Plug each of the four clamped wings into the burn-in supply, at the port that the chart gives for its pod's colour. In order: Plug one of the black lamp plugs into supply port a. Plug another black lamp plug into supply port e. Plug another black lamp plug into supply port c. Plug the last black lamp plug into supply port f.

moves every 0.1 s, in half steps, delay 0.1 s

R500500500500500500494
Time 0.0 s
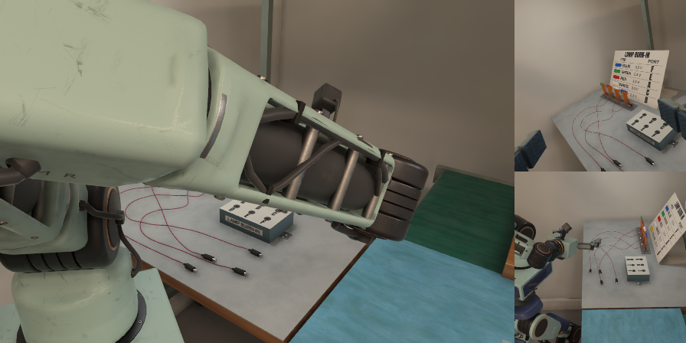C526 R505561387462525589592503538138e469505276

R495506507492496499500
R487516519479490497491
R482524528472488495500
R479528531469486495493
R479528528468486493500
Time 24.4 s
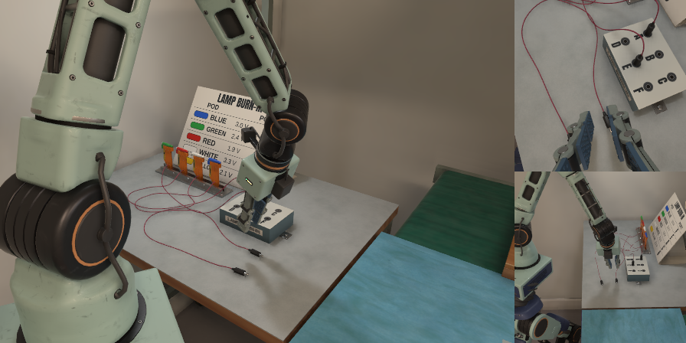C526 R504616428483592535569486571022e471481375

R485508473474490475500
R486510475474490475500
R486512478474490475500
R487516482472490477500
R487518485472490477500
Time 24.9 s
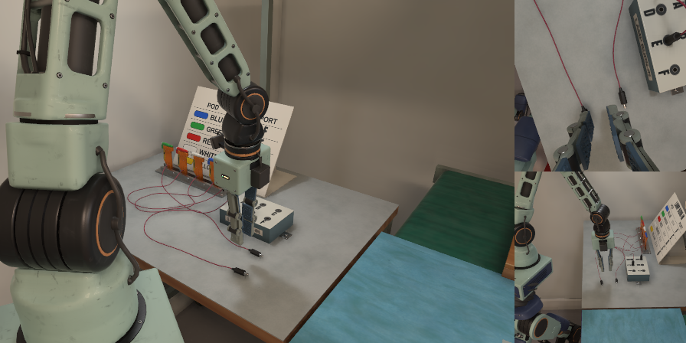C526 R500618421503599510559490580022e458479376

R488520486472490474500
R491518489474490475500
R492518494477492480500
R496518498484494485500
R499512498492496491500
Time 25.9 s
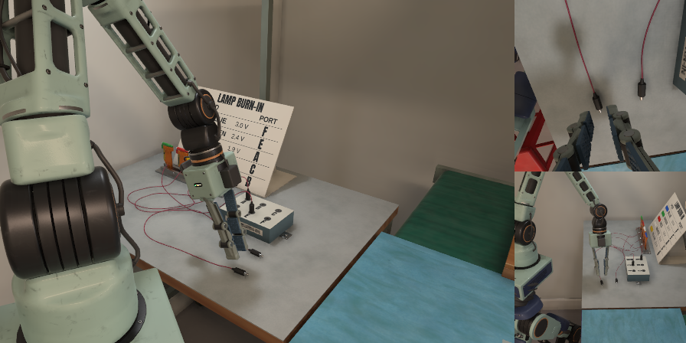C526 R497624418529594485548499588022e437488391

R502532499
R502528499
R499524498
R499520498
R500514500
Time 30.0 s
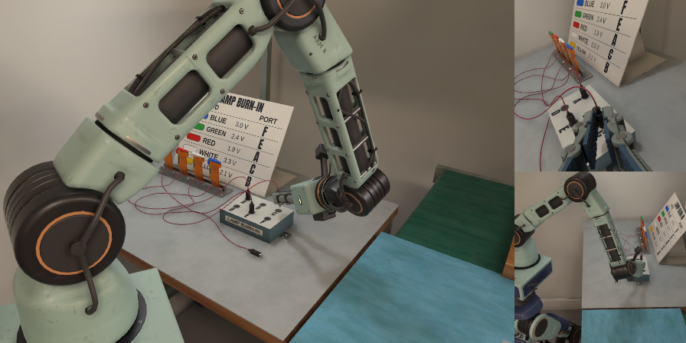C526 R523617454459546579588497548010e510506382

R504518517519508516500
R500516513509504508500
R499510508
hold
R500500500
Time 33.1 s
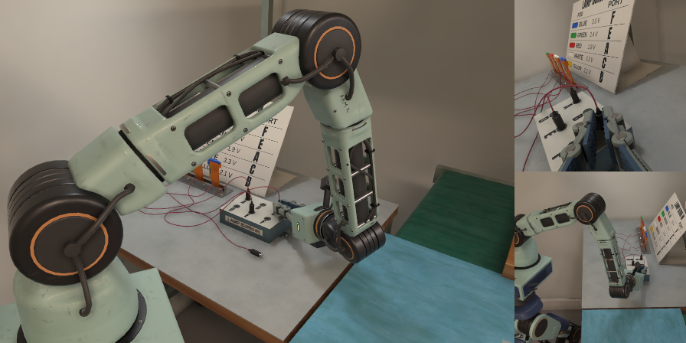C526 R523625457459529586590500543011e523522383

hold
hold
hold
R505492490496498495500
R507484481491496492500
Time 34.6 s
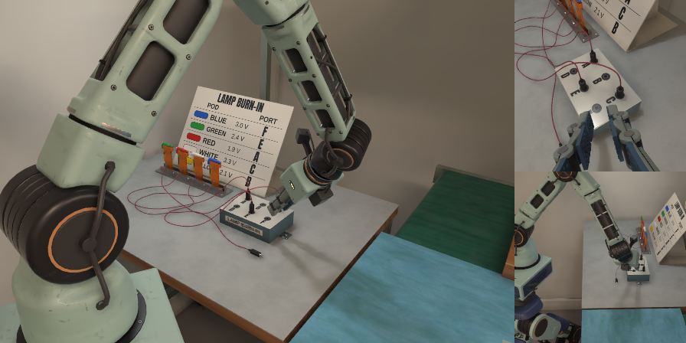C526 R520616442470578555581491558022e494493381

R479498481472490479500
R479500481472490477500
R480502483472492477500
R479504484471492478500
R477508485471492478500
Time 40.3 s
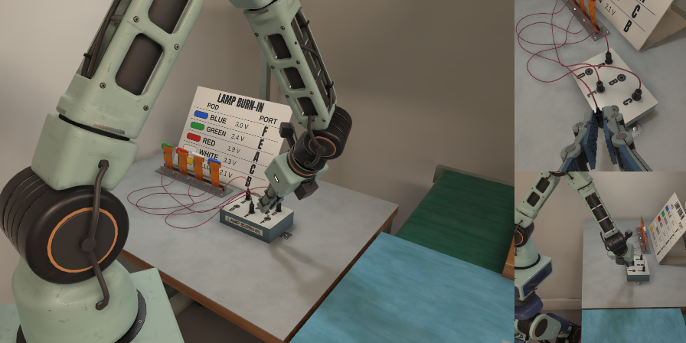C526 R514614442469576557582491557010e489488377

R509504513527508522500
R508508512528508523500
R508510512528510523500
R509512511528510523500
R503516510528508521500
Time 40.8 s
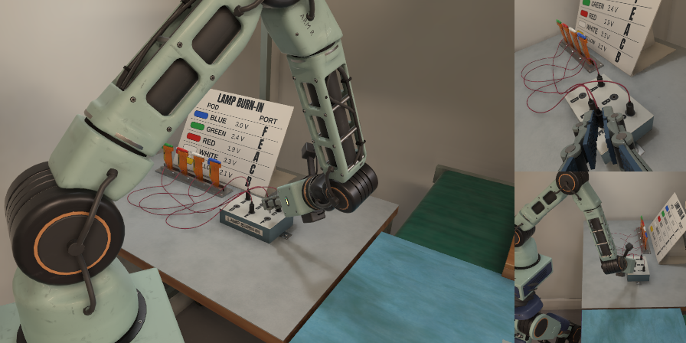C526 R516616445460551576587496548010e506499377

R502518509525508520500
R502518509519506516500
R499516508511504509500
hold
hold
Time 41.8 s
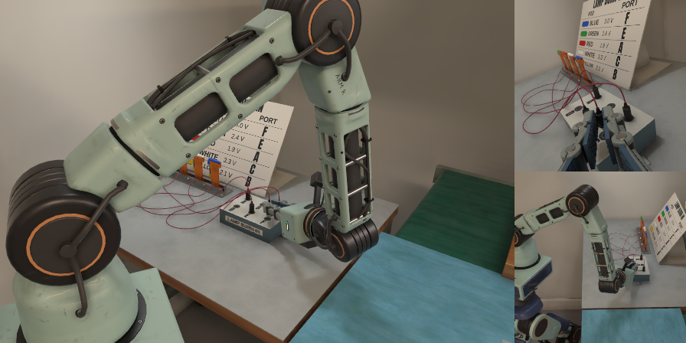C526 R516620448459531586590500543010e520514377

R499508498506500500500
R499508498
R497510500
R500510500
R500512500
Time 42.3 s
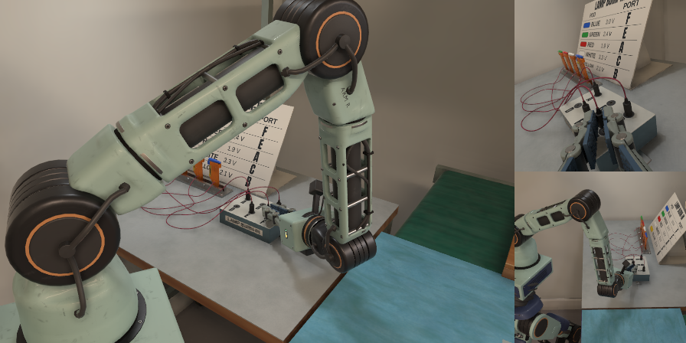C526 R516623447459528587590499543010e523518377

R500516500
R500520500
R501524502
R501528502
R501526502
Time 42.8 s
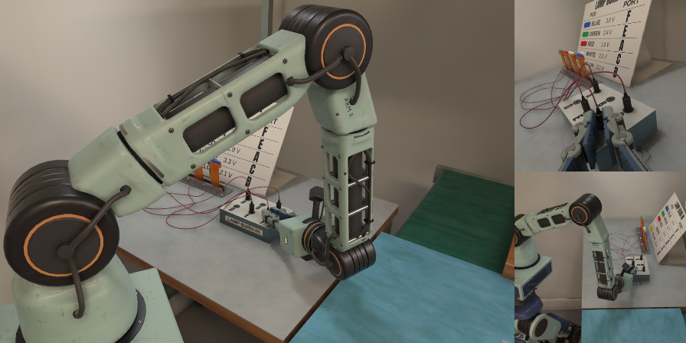C526 R516625447458527587590499544010e525521377

hold
hold
R500516500
R500508500
R500502500
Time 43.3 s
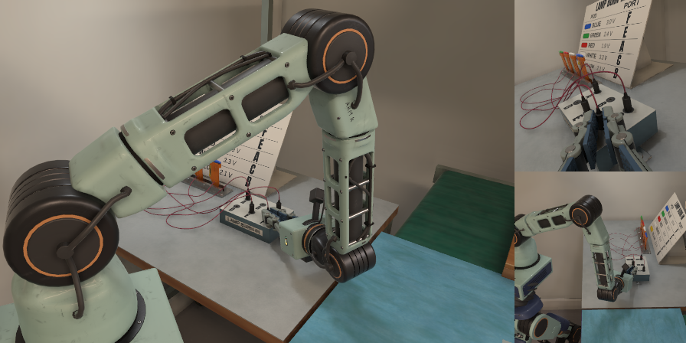C526 R516625447458526587590498544010e526522377

R500500500
hold
R502500499
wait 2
R502500499500500500512
hold
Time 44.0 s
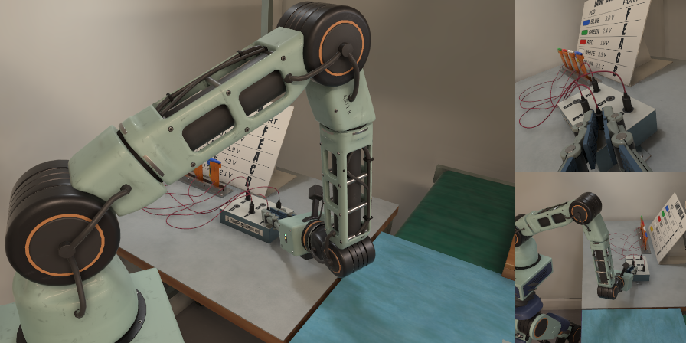C526 R516625447459528587590499543010e524520377

hold
hold
hold
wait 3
R507492489496500498500
R510482478492500497500
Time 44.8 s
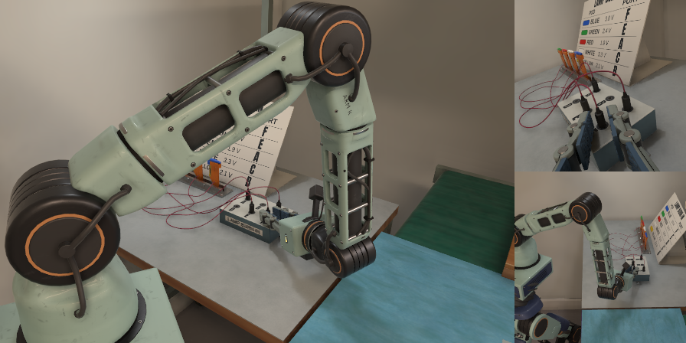C526 R516625447459528587590499543022e524520377

R512474471482500492500
R511470472473500487500
R510466475469498485500
R510464478467498486511
R510460481467500486500
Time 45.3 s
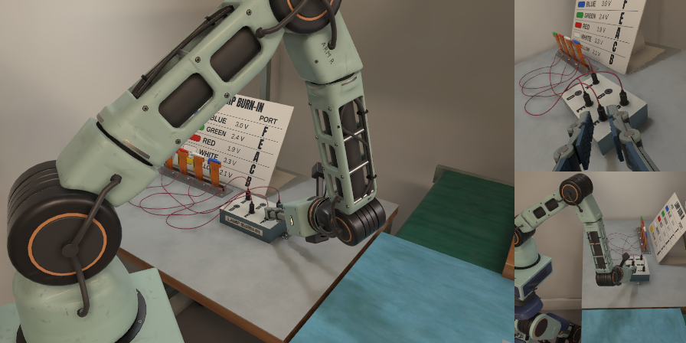C526 R519618440462548579590499544022e512503375

R506454482466500485523
R505454485466500485500
R507450486469500485513
R507448489469500485500
R503446492469500485509
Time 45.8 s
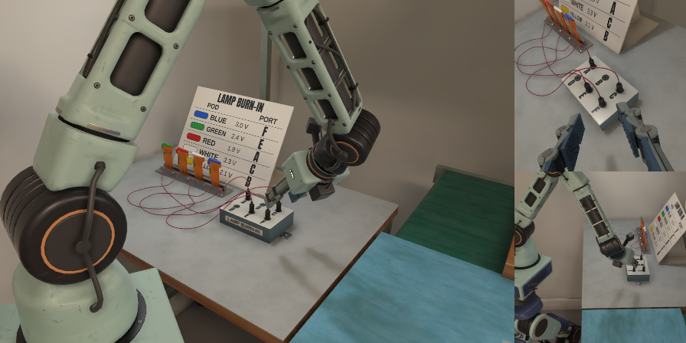C526 R522605435471574560590499543052e489486372

R502454496473498487500
R502464496479498491500
R502480499488500495500
hold
hold
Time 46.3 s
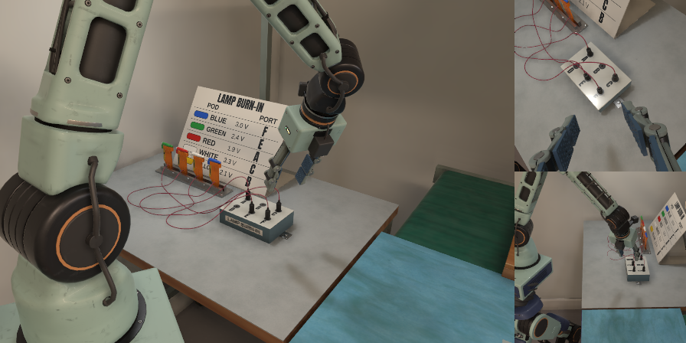C526 R522594434480588543590499543061e475480368

hold
hold
hold
hold
hold
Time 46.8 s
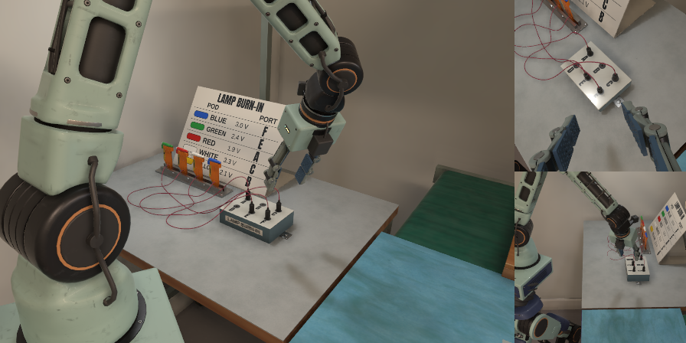C526 R522594434480588542590499544061e475480368

hold
hold
hold
hold
hold
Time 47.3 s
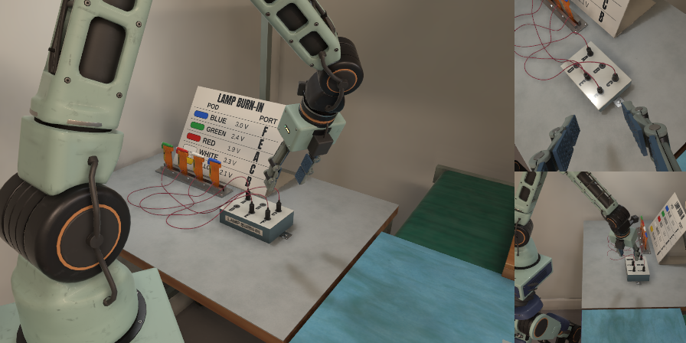C526 R522594434480588542590499544061e475480368

done
